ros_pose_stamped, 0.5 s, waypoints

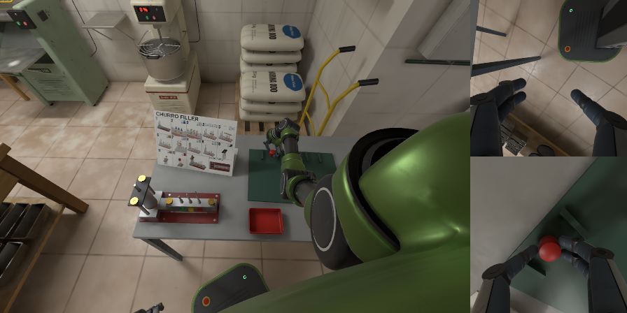R 578 -527 857, -8 -2 -100, -96 -28 8, 32, tips 0 -25 146, 12 24 147, -12 24 147. L 139 216 892, 27 -2 -96, -96 7 -27, 70, tips 0 44 145, 12 -43 147, -12 -43 147. Base. Head -28 54. Camera 96 -35 1731, 51 -27 -81, -47 -88 0
right_pose: {position: {x: 0.5783, y: -0.5270, z: 0.8575}, orientation: {x: 0.800, y: -0.598, z: -0.025, w: 0.034}}
right_gripper: {position: 0.0316}
right_thumb: {thumb_x: 0.0000, thumb_y: -0.0246, thumb_z: 0.1455}
right_index: {index_x: 0.0115, index_y: 0.0238, index_z: 0.1466}
right_middle: {middle_x: -0.0115, middle_y: 0.0243, middle_z: 0.1467}
left_pose: {position: {x: 0.1388, y: 0.2156, z: 0.8924}, orientation: {x: -0.673, y: 0.727, z: -0.100, w: 0.094}}
left_gripper: {position: 0.0697}
left_thumb: {thumb_x: 0.0000, thumb_y: 0.0439, thumb_z: 0.1453}
left_index: {index_x: 0.0115, index_y: -0.0429, index_z: 0.1465}
left_middle: {middle_x: -0.0115, middle_y: -0.0429, middle_z: 0.1465}
base: {forward: 0.0000, left: 0.0000, turn_left: 0.000}
head: {pan: -0.487, tilt: 0.949}

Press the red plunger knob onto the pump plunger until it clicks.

right_gripper: {position: 0.0115}
right_thumb: {thumb_x: 0.0000, thumb_y: -0.0027, thumb_z: 0.1371}
right_index: {index_x: 0.0115, index_y: 0.0070, index_z: 0.1413}
right_middle: {middle_x: -0.0115, middle_y: 0.0071, middle_z: 0.1411}
left_pose: {position: {x: 0.1388, y: 0.2155, z: 0.8924}, orientation: {x: -0.673, y: 0.727, z: -0.101, w: 0.093}}
left_gripper: {position: 0.0703}
left_thumb: {thumb_x: 0.0000, thumb_y: 0.0437, thumb_z: 0.1453}
left_index: {index_x: 0.0115, index_y: -0.0433, index_z: 0.1465}
left_middle: {middle_x: -0.0115, middle_y: -0.0433, middle_z: 0.1465}
base: {forward: -0.0001, left: 0.0000, turn_left: 0.000}
